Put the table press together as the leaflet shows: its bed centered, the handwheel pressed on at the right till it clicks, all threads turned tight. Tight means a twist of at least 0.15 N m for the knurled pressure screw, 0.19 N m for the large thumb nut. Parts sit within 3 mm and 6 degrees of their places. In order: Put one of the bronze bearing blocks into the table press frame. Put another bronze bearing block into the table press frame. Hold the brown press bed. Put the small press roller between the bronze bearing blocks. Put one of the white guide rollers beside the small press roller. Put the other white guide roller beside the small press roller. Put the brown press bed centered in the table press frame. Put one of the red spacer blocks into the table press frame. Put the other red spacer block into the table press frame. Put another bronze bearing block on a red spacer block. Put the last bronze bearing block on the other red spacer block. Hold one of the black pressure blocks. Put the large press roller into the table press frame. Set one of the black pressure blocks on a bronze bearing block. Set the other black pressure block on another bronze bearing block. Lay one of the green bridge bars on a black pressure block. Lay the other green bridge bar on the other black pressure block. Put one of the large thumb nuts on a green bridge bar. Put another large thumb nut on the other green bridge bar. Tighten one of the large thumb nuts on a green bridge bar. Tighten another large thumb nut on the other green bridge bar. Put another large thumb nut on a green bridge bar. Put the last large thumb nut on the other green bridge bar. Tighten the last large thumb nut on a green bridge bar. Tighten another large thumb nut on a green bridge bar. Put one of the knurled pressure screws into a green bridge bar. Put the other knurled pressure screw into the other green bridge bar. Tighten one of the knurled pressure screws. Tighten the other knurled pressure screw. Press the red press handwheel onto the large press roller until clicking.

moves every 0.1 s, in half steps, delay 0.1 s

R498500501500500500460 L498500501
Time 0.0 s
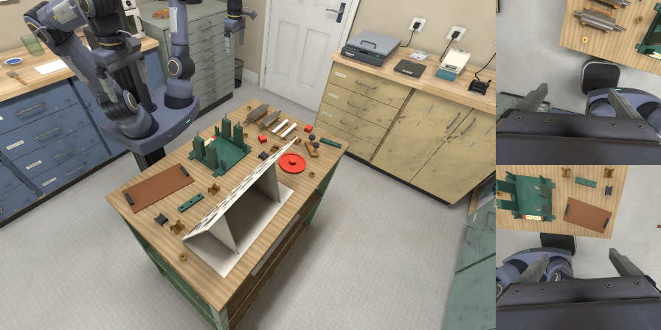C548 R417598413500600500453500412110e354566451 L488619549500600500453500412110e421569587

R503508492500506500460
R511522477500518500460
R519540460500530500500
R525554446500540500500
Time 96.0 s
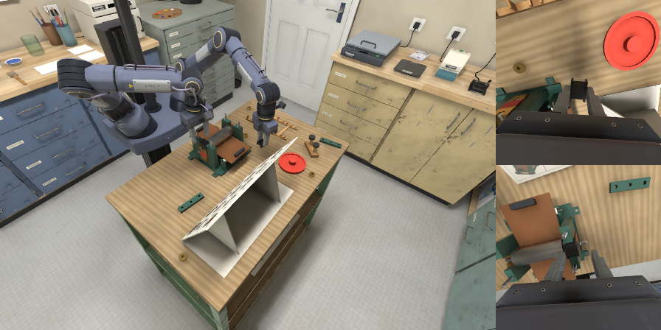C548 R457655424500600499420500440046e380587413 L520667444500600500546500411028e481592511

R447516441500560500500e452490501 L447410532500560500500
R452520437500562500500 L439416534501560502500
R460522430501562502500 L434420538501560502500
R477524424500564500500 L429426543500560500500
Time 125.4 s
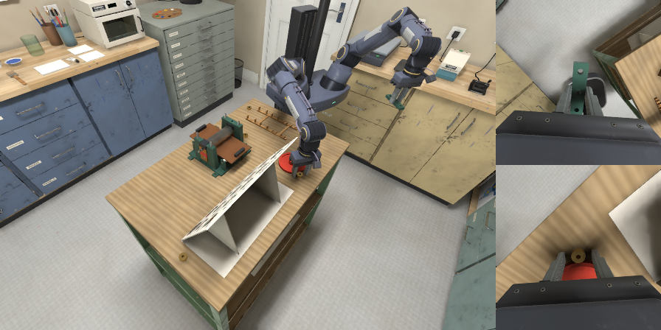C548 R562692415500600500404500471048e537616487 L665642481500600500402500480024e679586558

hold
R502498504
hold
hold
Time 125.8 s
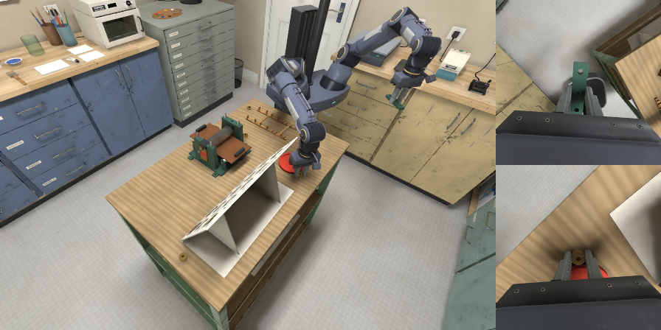C548 R562692415500600500404500471023e537616487 L665642481500600500402500480024e679585558

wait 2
R509480491500500500490
R514462482500498500500
R511448486500492500500
R500440500500482500500
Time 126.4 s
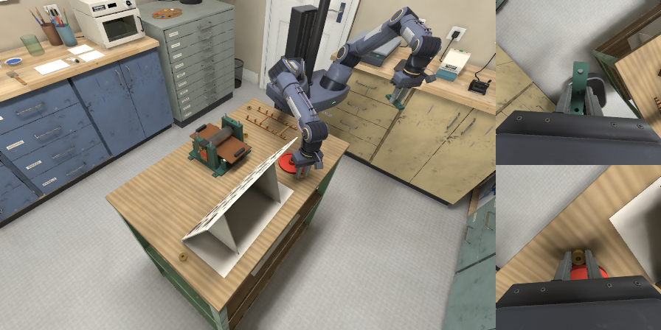C548 R563687412500600500405500470023e541616486 L665642481500600500402500480024e679586558

R488422517497468499500e485472516
R479412530497456499500
R472406538500450500500
R474406539503448501500
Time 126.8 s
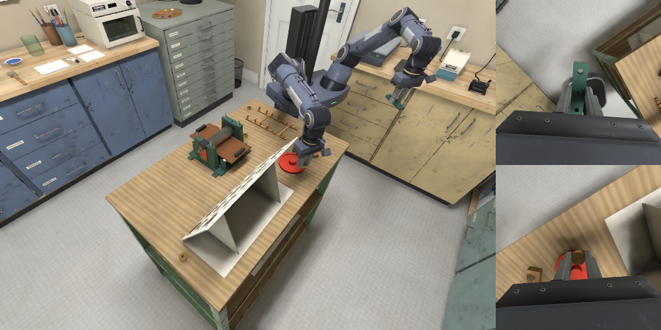C548 R560671416500600499416500446023e536607492 L665642481500600500402500480024e679586558

R472402540500446500500
R474404539500448500500
R473410537500450500500
R476418534500454500500
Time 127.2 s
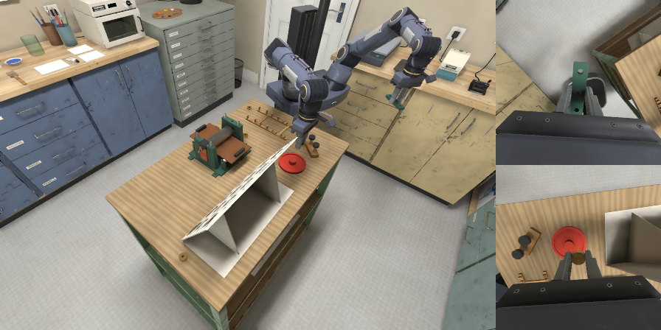C548 R554651424500600499443500418023e533598500 L665642481500600500402500480024e679586558

R482436527500466500500
R487454519501476502500
R494476510501488502500
R500490504500496500500
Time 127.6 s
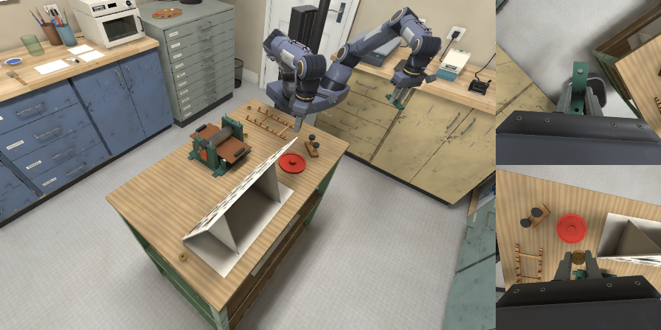C548 R551638428500600499464500407023e533594504 L665642481500600500402500480024e679586558

hold
R500498504500500500500
R500498504
B496499502
B488497506
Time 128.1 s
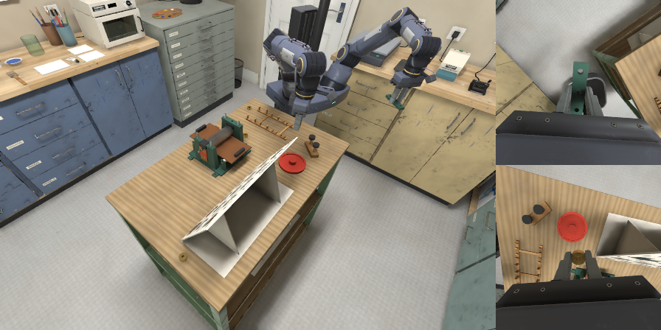C548 R551638428500600500465500406023e532594504 L665642481500600500402500480024e678586559

B480495510
B472493513
B465491516
B457488520
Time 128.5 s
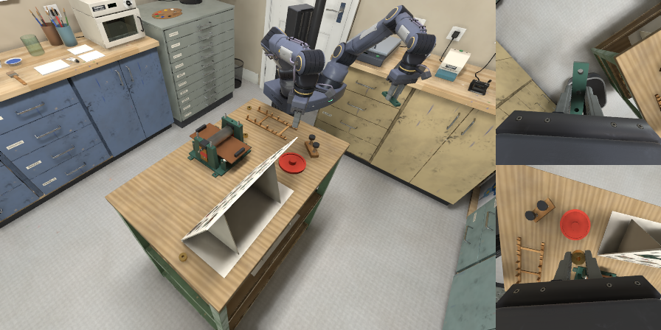C548 R549638434500600500468500405023e528594510 L662642490500600500403500477024e672586571

B452487524
B447486526
B440484529
B437482530
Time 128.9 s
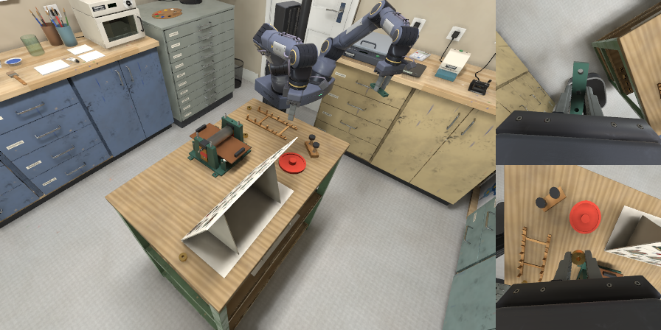C548 R546638447500600500475500403023e518594522 L654642511500600500405500470024e657586593

B434481531
B432481533
B433482533
B432481533
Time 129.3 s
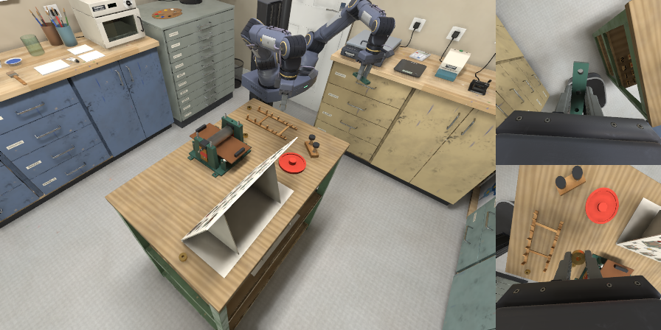C548 R539638463500600500484500401023e505594535 L641642537500600500408500461024e636586619

B433481532
B436482530
B440484529
B445485527
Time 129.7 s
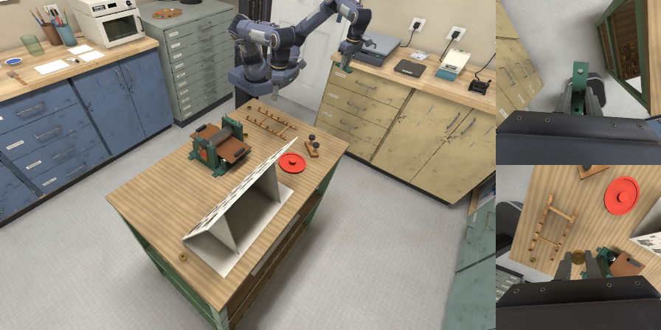C548 R531638479500600500494500400023e490594546 L625642562500600500412500453024e613586643

B448486525
B454488522
B461490519
B468491515
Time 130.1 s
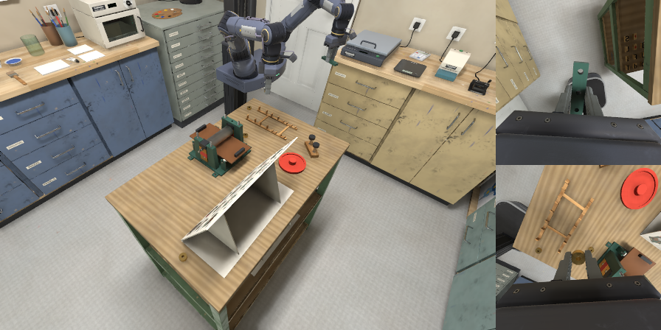C548 R524638490500600500501500400023e480594554 L612642580500600500416500446024e595586658

B475493512
B485496508
B493499503
hold
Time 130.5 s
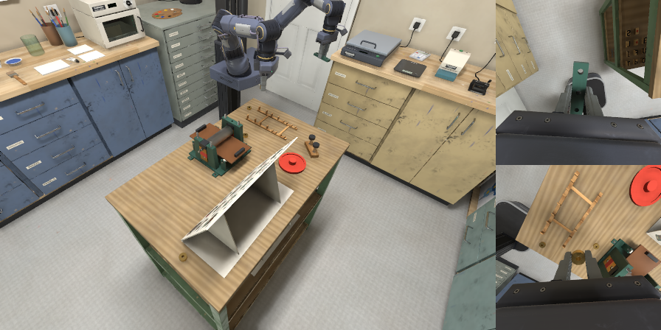C548 R521638494500600500504500400023e475595556 L606642587500600500417500444024e588586664

hold
hold
hold
hold
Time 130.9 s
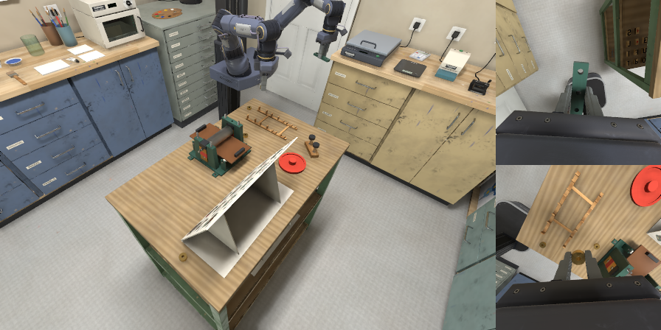C548 R521638494500600500504500400023e475594556 L606642587500600500417500444024e588586664

hold
hold
B500499500
B499495501
B498491502
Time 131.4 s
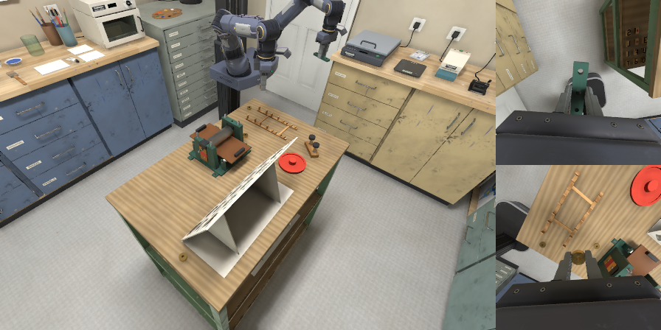C548 R521638494500600500504500400023e475594556 L606642587500600500417500444024e588586663

B497486503
B496481504
B495477505
B494473505
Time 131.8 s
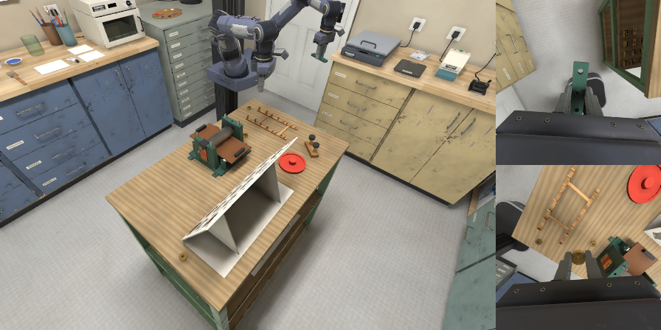C548 R517638489500600500505500400023e470594551 L600642583500600500418500443024e582586659

B493469506
B492465507
B491461508
B491457508
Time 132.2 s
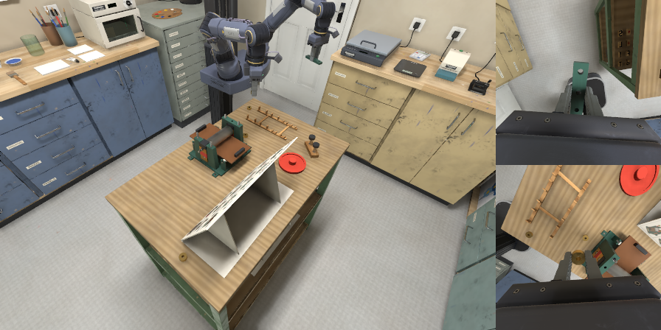C548 R509638480500600500507500400023e460594540 L591642575500600500419500441024e570586651

B490454509
B489450510
B489448511
B488443511
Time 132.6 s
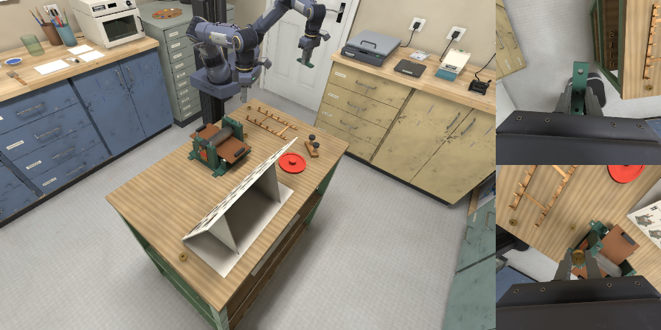C548 R498638466500600500510500401023e448594525 L577642564500600500421500439024e554586640

B487440512
B487440512
B487437513
B486433513
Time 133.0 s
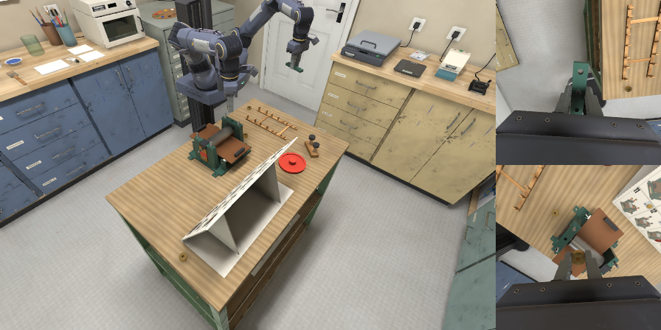C548 R485638449500600500514500401023e433594506 L560642550500600500424500436024e534586624

B486432513
B485429514
B485429514
B485429514
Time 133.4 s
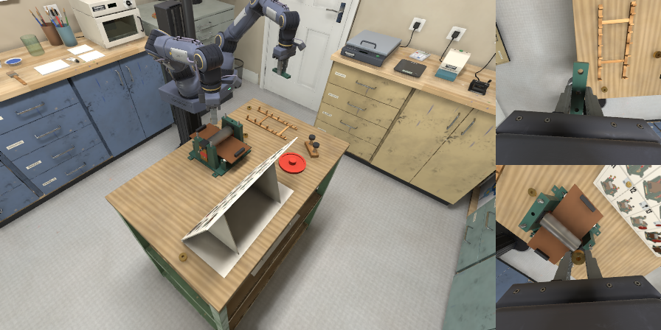C548 R470638428500600500518500402023e416594483 L541642531500600500426500433024e513586605

B485427515
B484425515
B484425515
B484425515
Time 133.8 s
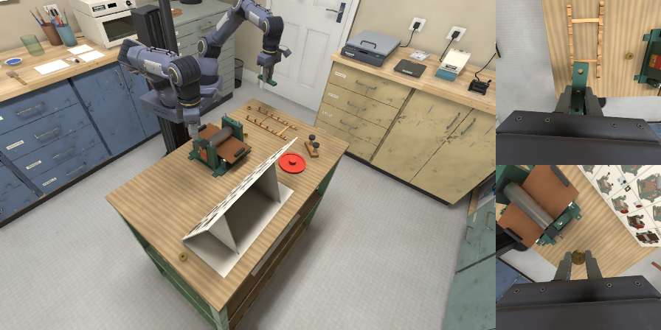C548 R456638405500600500522500403023e400594458 L522642513500600500429500429024e491586585

B485426515
B485426515
B485428514
B485429514
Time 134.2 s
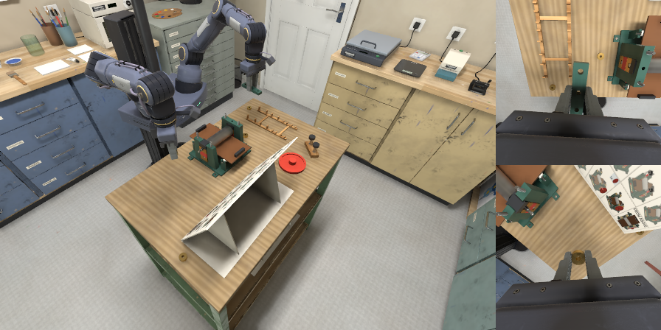C548 R443638382500600500527500404023e384594432 L505642492500600500433500426024e470586563

B485432513
B485430514
B486433513
B487435513
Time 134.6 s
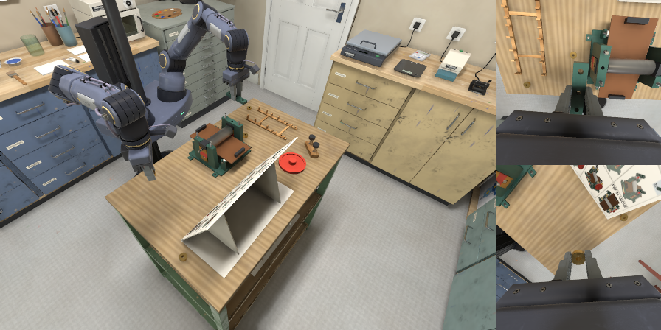C548 R432638360500600500531500405023e371594408 L489642473500600500435500424024e451586542

B487438513
B487442512
B488443511
B488445511
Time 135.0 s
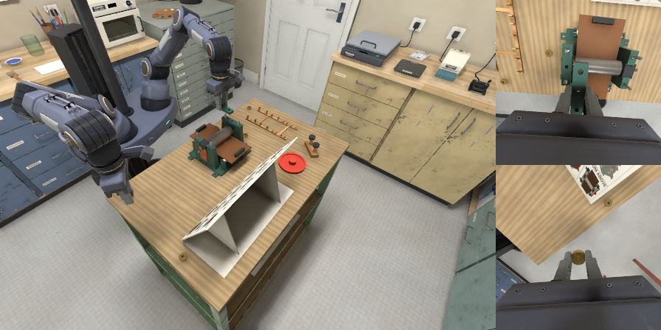C548 R423638341500600500534500406023e360594386 L476642456500600500438500421024e436586523

B489449510
B490453509
B491457509
B491459509
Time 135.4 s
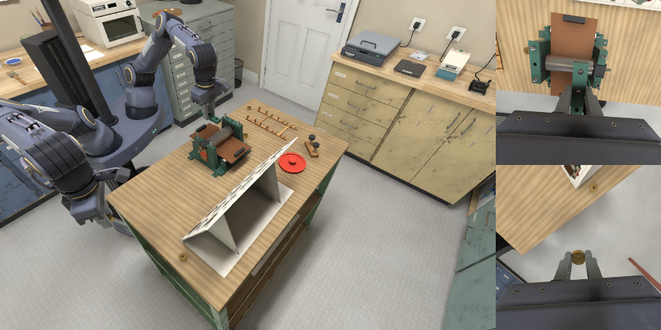C548 R416638325500600500537500407023e352594369 L466642441500600500441500419024e424586508

B492463507
B493468506
B494473505
B495476505
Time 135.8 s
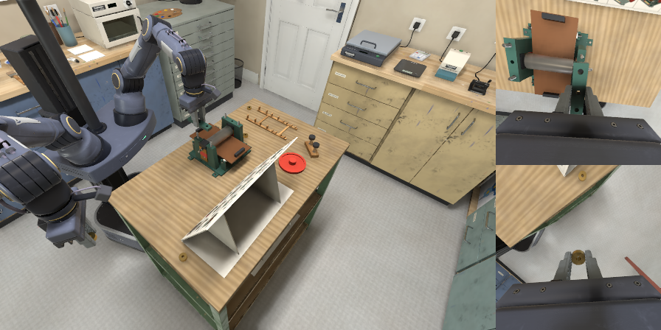C548 R412638314500600500539500408023e347594356 L459642431500600500442500418024e415586497

B496481504
B497485503
B497489502
B498493501
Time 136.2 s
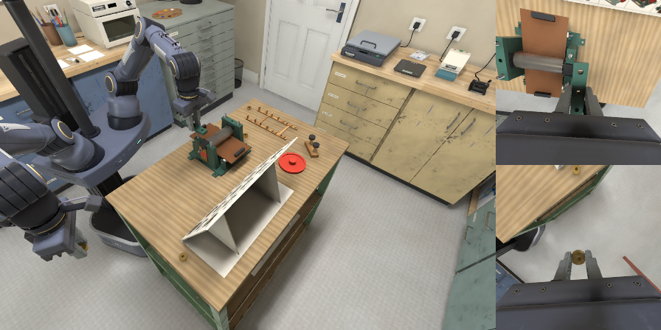C548 R410638309500600500540500408023e345594350 L456642426500600500443500418024e412586491

hold
hold
hold
hold
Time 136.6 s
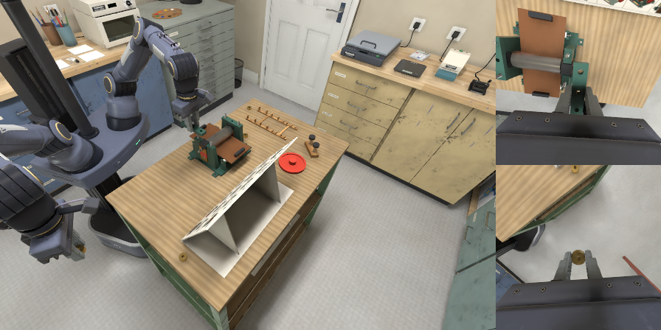C548 R410638308500600500540500408023e344594350 L455642426500600500443500418024e411586491

hold
L510508511500504500500
L522518518500506500500
L531528523500508500500
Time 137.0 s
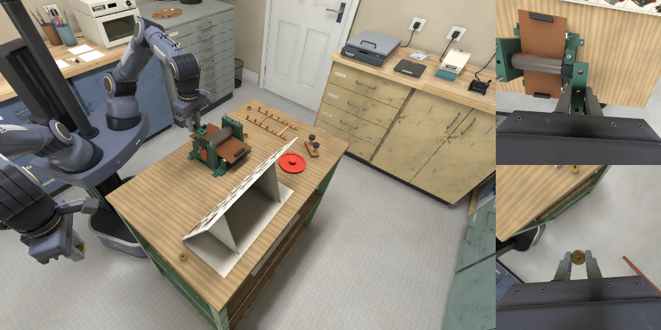C548 R409638308500600500540500408023e344594350 L458644427500600500441500419024e412587491

L534532524499510498500
L522534518
L507528510500502500500
L500516504
